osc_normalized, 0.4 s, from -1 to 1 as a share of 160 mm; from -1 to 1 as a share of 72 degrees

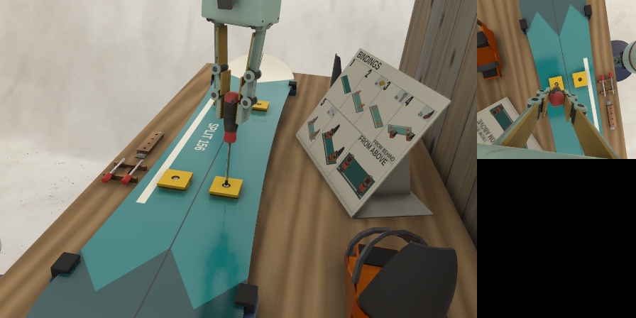R 26 -728 185, -4 1 -100, 36 93 0, 32. Base. Camera -765 -834 483, 88 10 -46, 14 -99 7

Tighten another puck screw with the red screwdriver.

[-0.009, -0.021, -0.001, -0.001, -0.001, -0.418, 0.73, 0.000, 0.000, 0.000]
